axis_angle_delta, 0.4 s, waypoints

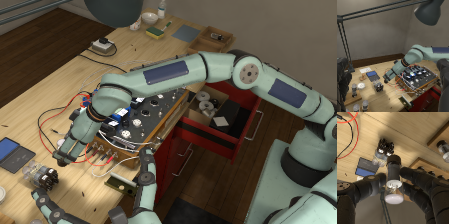R 741 269 231, 47 22 -86, -42 91 0, 20, tips 0 -22 176, 15 21 178, -15 22 178. L 459 515 546, 77 -62 -13, -58 -77 24, 152, tips 0 92 177, 15 -91 178, -15 -91 178. Camera 257 818 1017, 24 -72 -65, -89 -43 14

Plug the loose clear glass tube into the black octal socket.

right position: -3.5 -15.2 1.4; rotation: 0.00 0.33 -0.94 1.7; gripper: 0.6; thumb: 0.0 2.2 -0.9; index: 0.0 -1.7 -0.6; middle: 0.0 -1.9 -0.7
left position: 0.0 0.0 0.0; rotation: 0.35 0.73 0.58 0.1; thumb: 0.0 0.0 0.0
